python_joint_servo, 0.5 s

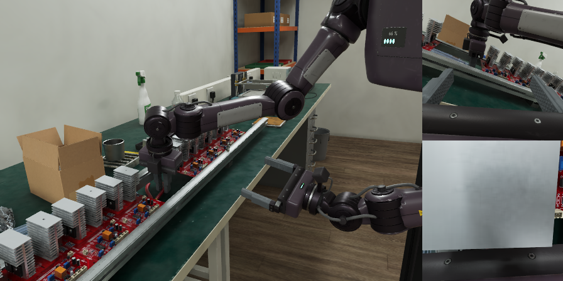R joints 33 10 -10 57 17 -92 -62, 602 -328 20, -3 -23 -97, -74 66 -13, 15. L joints -8 13 -43 88 -8 27 -159, 406 -126 97, 60 -78 17, -78 -53 34, 110. Torso joints 730. Camera 745 524 428, -31 -90 -31, -94 34 -4
right.servo_j([0.582, 0.171, -0.177, 0.994, 0.292, -1.599, -1.075])
right.gripper.move(0.015)
left.servo_j([-0.148, 0.218, -0.756, 1.534, -0.139, 0.476, -2.779])
left.gripper.move(0.110)
torso.move(0.730)

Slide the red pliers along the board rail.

right.servo_j([0.578, 0.165, -0.166, 0.982, 0.288, -1.590, -1.078])
right.gripper.move(0.000)
left.servo_j([-0.146, 0.217, -0.755, 1.533, -0.140, 0.474, -2.777])
